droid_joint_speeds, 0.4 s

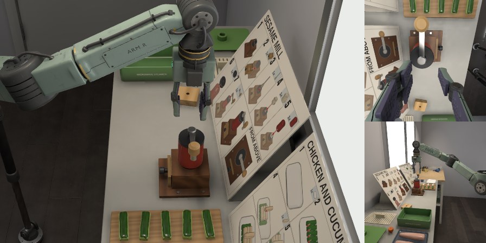R joints 25 114 -78 58 107 -113 100, 806 79 227, -3 1 -100, -86 -50 2, 44. Torso joints 556. Base. Camera 1185 -740 1006, -32 67 -67, 89 45 2

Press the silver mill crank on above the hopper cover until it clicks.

[0.07, 0.29, -0.09, 0.00, 0.33, -0.05, 0.02, 0.25, 0.000, 0.000, 0.000, 0.000]
